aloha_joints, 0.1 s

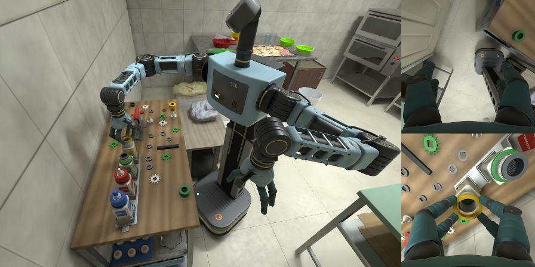R joints 85 47 -87 89 86 -89 24, 525 -231 1027, 0 0 -100, 95 31 0, 36, tips 19 -26 130, 19 26 131, -19 25 131, -19 -26 131. L joints 105 86 -88 125 -79 104 -50, 362 341 1140, 0 0 -100, 0 -100 0, 112, tips 19 66 131, 19 -66 131, -19 -66 131, -19 66 131. Torso joints 782. Base. Camera 685 458 1628, -51 -55 -66, -76 65 5
[1.837, 1.502, -1.532, 2.175, -1.381, 1.809, -0.876, 1.00, 0.019, 0.066, 0.131, 0.019, -0.066, 0.131, -0.019, -0.066, 0.131, -0.019, 0.066, 0.131, 1.485, 0.816, -1.521, 1.557, 1.509, -1.552, 0.423, 0.32, 0.019, -0.026, 0.130, 0.019, 0.026, 0.131, -0.019, 0.025, 0.131, -0.019, -0.026, 0.131, 0.782, 0.000, 0.000, 0.000]

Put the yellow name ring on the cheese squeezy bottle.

[1.837, 1.502, -1.532, 2.175, -1.381, 1.809, -0.876, 1.00, 0.019, 0.066, 0.131, 0.019, -0.066, 0.131, -0.019, -0.066, 0.131, -0.019, 0.066, 0.131, 1.470, 0.829, -1.519, 1.564, 1.508, -1.528, 0.417, 0.19, 0.019, -0.013, 0.127, 0.019, 0.002, 0.123, -0.019, 0.004, 0.124, -0.019, -0.003, 0.123, 0.782, 0.000, 0.000, 0.000]
